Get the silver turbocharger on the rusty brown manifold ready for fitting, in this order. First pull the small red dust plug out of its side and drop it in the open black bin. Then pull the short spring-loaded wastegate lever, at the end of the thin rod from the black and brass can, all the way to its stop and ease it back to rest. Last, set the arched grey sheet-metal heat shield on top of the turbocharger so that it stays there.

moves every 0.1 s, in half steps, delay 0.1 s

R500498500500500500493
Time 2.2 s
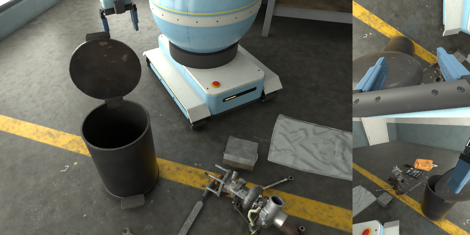C546 R446620472500600500591500542094e445454501

R512492502
R532482503502500498483
R559470499504500499500
R580464496505502497485e528468478
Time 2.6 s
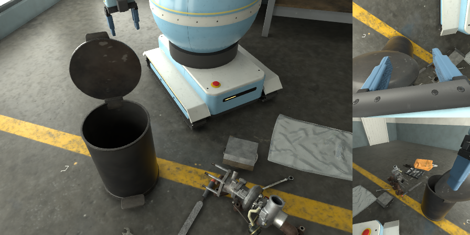C546 R453617473501600501591499542074e448450498

R595466488507502497500e526474474
R601472477507502497491
R601484461507502497500
R597496448507502495496
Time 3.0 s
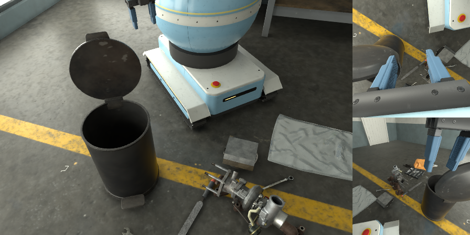C546 R473612468502600506591495540056e453446490

R590508437507502495500e523526425
R583518432507502497500e521536424
R578522427507500497500e521542424
R576524424507500497494e523544425
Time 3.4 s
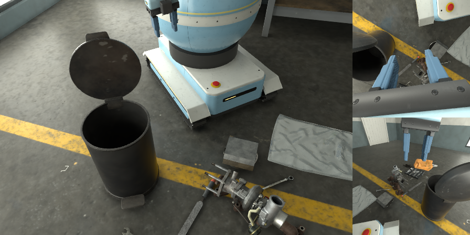C546 R489615456505599510592492539052e457451478

R576524424505502497500e525546429
R576524424505502497497e524548433
R576524424505500497500e528550433
R574526422505500497500e532550434
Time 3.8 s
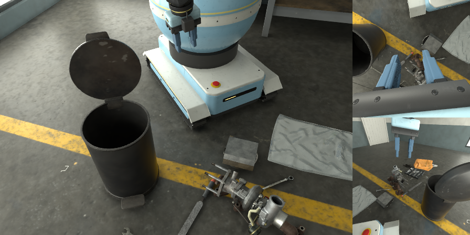C546 R505620440507599514592488538043e463460463

R574528424e538550433
R574532426500500502495e545550432
R575534428497498504500
R573538428497498506500
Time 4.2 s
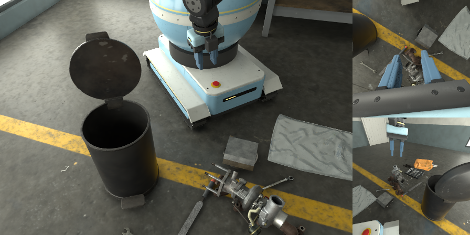C546 R523628422507599516592488538038e474473445

R571542430495496507500e578544427
R571546432493494509496e584546428
R568550435490492513500e593544431
R568554435488492514500e605544433
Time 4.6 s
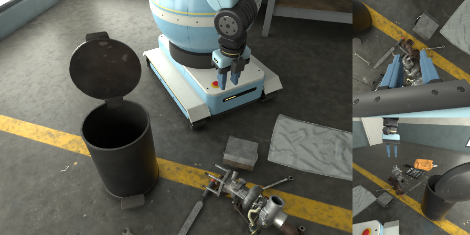C546 R536637409501599513591494541034e486481434

R568556437485492516500e613546436
R566558437483490518497e618548441
R565562441481488519500e623554448
R563564443481488521500e626560456
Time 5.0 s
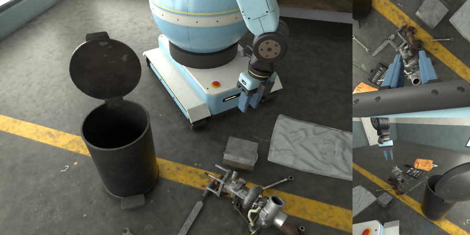C546 R550649396488599502588509547031e508491420

R563566445478486523500e625568464
R563568445476486525497e624576472
R563568445476486525500
R563566445476486525500
